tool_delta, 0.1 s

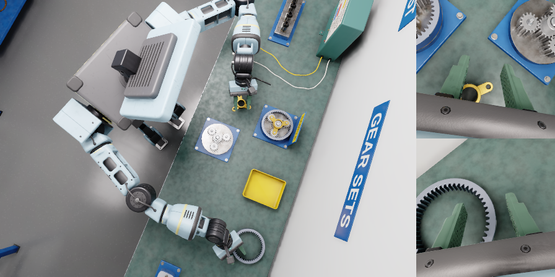R 109 1195 -292, 43 67 -60, -80 -2 -60, 53. L 136 1138 342, 4 80 -60, -100 -1 -8, 42. Base. Camera 2103, -1 98 17, 100 1 0

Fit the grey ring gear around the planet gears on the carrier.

R500500500 L459487498501498498500 B500500500
